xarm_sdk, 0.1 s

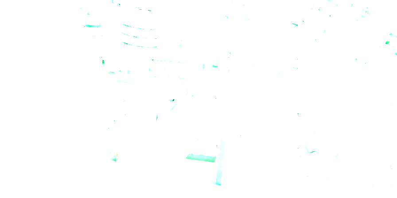R 432 -89 179, 0 0 -100, 0 -100 0, 128. L 515 439 99, -1 0 -100, -88 47 1, 25. Base. Camera -231 837 403, 73 -58 -36, -62 -79 1
right.set_servo_cartesian([431.6, -89.4, 178.9, 180.0, 0.1, -0.1])
right.set_gripper_position(850)
left.set_servo_cartesian([514.6, 438.8, 99.1, 179.7, -0.1, -118.3])
left.set_gripper_position(163)
base.move(0.0, 0.0, 0.0)

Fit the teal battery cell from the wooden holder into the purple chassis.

right.set_servo_cartesian([431.5, -89.4, 179.0, 180.0, 0.1, -0.1])
left.set_servo_cartesian([514.5, 438.7, 94.1, 179.9, 0.2, -118.1])
base.move(-0.1, 0.0, 0.0)
